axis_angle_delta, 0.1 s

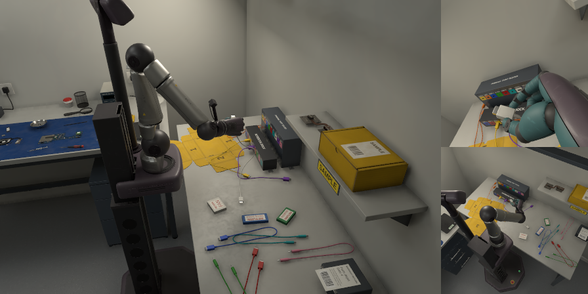R 402 84 1157, 13 91 -40, 99 -13 1, 7, tips 16 31 125, 16 62 126, 7 45 65, -10 42 58, -22 41 53. Base. Camera 151 -1165 1819, 13 84 -53, 98 -17 -4

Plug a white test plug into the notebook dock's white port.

position: 0.8 4.9 -0.8; rotation: -0.05 0.02 -1.00 11.3; gripper: 0.0; thumb: 0.1 1.0 -0.3; index: 0.1 -1.0 -0.3; middle: 0.0 -0.1 0.0; ring: 0.0 0.0 0.0; little: 0.0 0.0 -0.1
base: 0.0 0.0 0.0
